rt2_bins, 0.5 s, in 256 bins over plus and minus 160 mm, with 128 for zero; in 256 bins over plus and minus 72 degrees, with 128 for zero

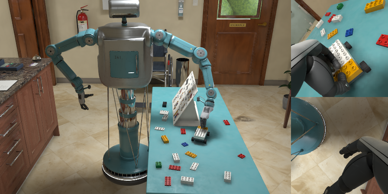R -3 -303 767, -73 41 -55, 45 -33 -83, 96, tips 15 -12 123, 21 106 124, 4 106 125. L 383 535 777, 0 0 -100, -94 35 0, 4, tips 18 -33 106, 18 -61 108, 6 -44 74. Base. Camera 2030 244 1707, -91 -5 -40, -5 100 0

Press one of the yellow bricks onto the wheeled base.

0 128 128 128 128 128 128 0 128 128 128 128 128 128 128 128 128 128 127 117 128 128 128 254 128 127 128 128 130 128 128 128 128 128 128 128
